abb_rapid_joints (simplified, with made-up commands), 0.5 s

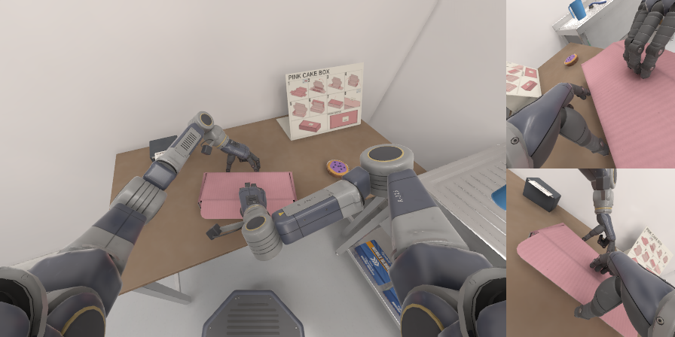R joints 12 74 -114 116 14 -91 108, 402 21 83, 25 4 -97, 96 15 25, 85, tips 15 -3 124, 21 97 125, 4 97 125, -13 98 122, -28 98 106. L joints 10 62 -47 37 83 -85 -72, 574 41 58, -17 -9 -98, -3 100 -9, 96, tips 15 12 123, 24 -106 124, 6 -106 125, -10 -40 67, -22 -39 60. Torso joints 573. Base. Head 0 50. Camera 111 0 629, 64 0 -77, 0 -100 0
T_ROB_R: MoveAbsJ [11.7,74.2,-114.3,115.7,14.3,-90.5,108.3], v10, fine, tool0;
T_ROB_R: g_MoveTo 84.9;
T_ROB_R: Set_thumb [14.9,-3.0,124.2];
T_ROB_R: Set_index [20.7,97.2,125.2];
T_ROB_R: Set_middle [4.0,96.5,125.1];
T_ROB_R: Set_ring [-12.5,97.7,121.7];
T_ROB_R: Set_little [-27.6,97.7,105.7];
T_ROB_L: MoveAbsJ [9.9,62.1,-47.2,36.6,83.4,-85.1,-71.9], v10, fine, tool0;
T_ROB_L: g_MoveTo 96.0;
T_ROB_L: Set_thumb [14.8,12.0,123.0];
T_ROB_L: Set_index [23.8,-106.2,124.1];
T_ROB_L: Set_middle [6.4,-106.0,125.2];
T_ROB_L: Set_ring [-10.0,-40.2,66.5];
T_ROB_L: Set_little [-21.6,-39.2,60.0];
Set_torso [572.6];
Set_base [0.0,0.0,0.0];
Set_head [-0.1,50.1];

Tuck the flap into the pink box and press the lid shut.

T_ROB_R: MoveAbsJ [11.8,75.0,-114.7,114.6,14.6,-89.0,108.3], v10, fine, tool0;
T_ROB_R: g_MoveTo 83.9;
T_ROB_R: Set_thumb [14.9,-3.8,124.9];
T_ROB_R: Set_index [20.7,97.2,125.3];
T_ROB_R: Set_middle [4.0,94.6,126.0];
T_ROB_R: Set_ring [-12.6,97.6,121.7];
T_ROB_R: Set_little [-27.5,97.9,106.2];
T_ROB_L: MoveAbsJ [9.8,62.1,-47.2,36.3,83.4,-84.9,-72.1], v10, fine, tool0;
T_ROB_L: Set_thumb [15.4,12.2,123.3];
T_ROB_L: Set_index [23.9,-106.0,124.2];
T_ROB_L: Set_middle [6.4,-106.2,125.2];
T_ROB_L: Set_ring [-10.0,-40.3,66.8];
T_ROB_L: Set_little [-20.9,-39.0,59.8];
Set_torso [574.0];
Set_head [0.1,50.1];
